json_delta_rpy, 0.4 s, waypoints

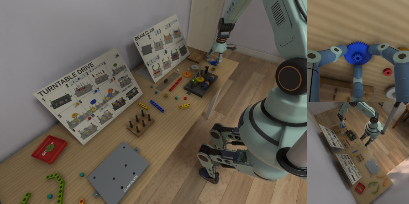R 339 -367 736, 0 0 -100, 26 97 0, 42, tips 0 -29 147, 26 15 147, -25 14 147. Base. Camera 108 572 1355, 44 -48 -76, -79 -62 -6

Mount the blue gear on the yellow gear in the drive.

{"arm": {"position": {"x": -0.1, "y": -0.1, "z": -0.1}, "grip": 0.22, "thumb": {"thumb_x": 0.0, "thumb_y": 5.9, "thumb_z": -1.5}, "index": {"index_x": -7.2, "index_y": -4.5, "index_z": -2.6}, "middle": {"middle_x": 7.1, "middle_y": -4.3, "middle_z": -2.6}}, "base": {"forward": 0.0, "left": 0.1, "turn_left": 0.0}}
